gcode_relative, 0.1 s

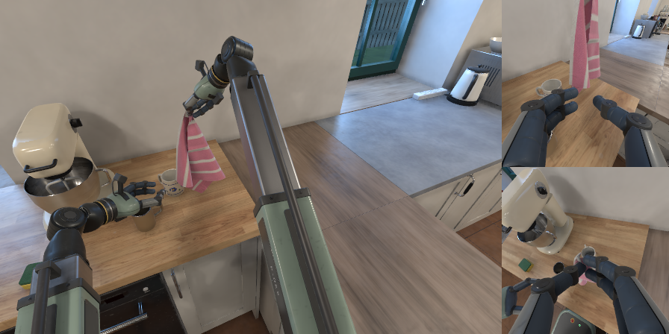R 758 -161 388, 51 41 -75, 41 -89 -20, 0, tips 0 -8 146, 12 5 147, -12 6 148. L 643 1 220, 57 -72 -38, -78 -62 0, 21, tips 0 20 146, 12 -18 146, -12 -18 146. Camera 39 -35 745, 71 -31 -63, -40 -92 0

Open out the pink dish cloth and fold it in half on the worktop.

T1 G91 G1 X0.4 Y0.1 Z1.6 A-0.3 B-4.0 C2.4 S0.0
T2 G91 G1 X0.6 Y-2.1 Z-0.7
